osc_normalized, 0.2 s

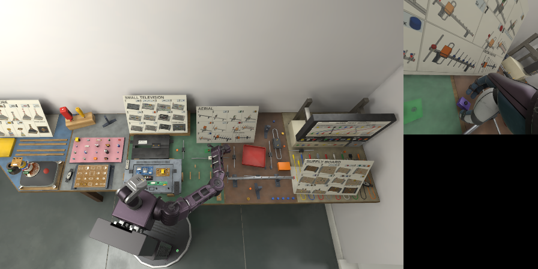R 634 -304 790, -1 0 -100, 87 -49 -1, 32, tips 12 17 104, 20 62 105, 5 61 105, -8 34 55, -18 33 50. Base. Camera -68 -358 2472, 41 13 -90, 33 -95 1

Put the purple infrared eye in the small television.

[0.000, 0.000, -0.037, 0.000, 0.000, 0.000, 0.22, 0.000, 0.000, 0.000, 0.000, 0.000, 0.000, 0.000, 0.000, 0.000, 0.000, 0.000, 0.000, 0.000, 0.000, 0.000, 0.000, 0.000, 0.000]
